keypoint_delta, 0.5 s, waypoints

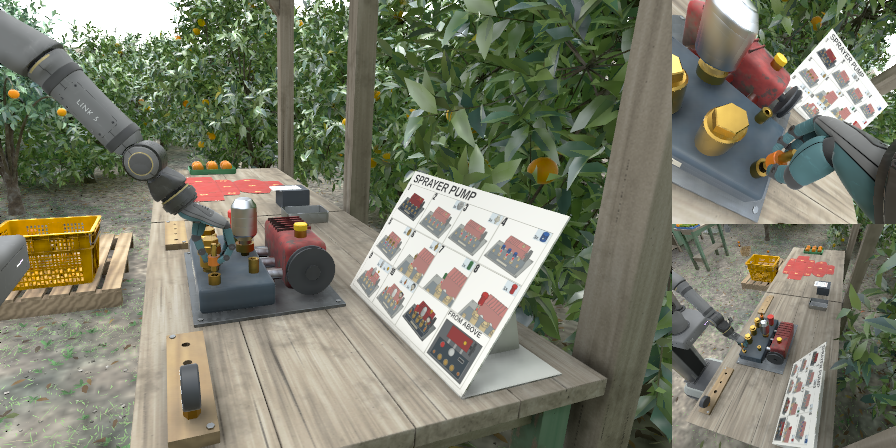R -228 298 811, 0 100 1, 98 0 18, 14, tips 13 25 104, 21 52 105, 4 52 105. Base. Camera 412, 1 27 96, 100 -3 0

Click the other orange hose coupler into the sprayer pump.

R499520500514501502486501497t500523491i497488496m500484492 B500500500
